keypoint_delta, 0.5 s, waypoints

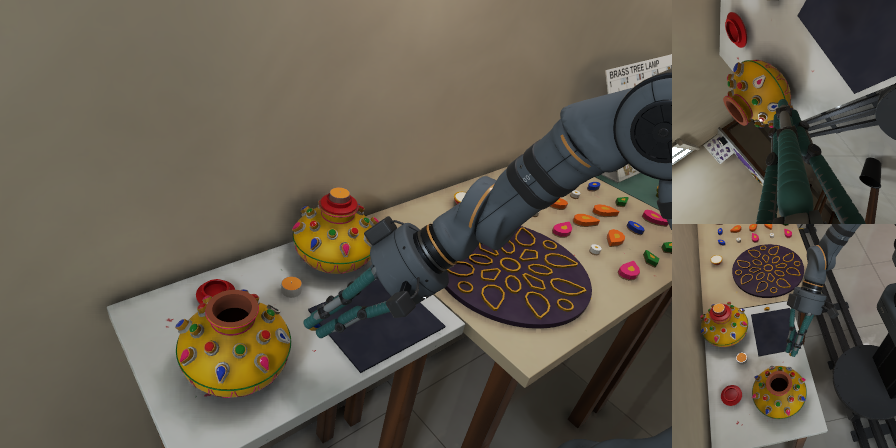R 15 560 518, -69 72 0, 63 61 48, 14. Base. Camera 1426, 4 59 81, 100 -7 0

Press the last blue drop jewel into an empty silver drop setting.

R475508481499498520482482503 B500500500
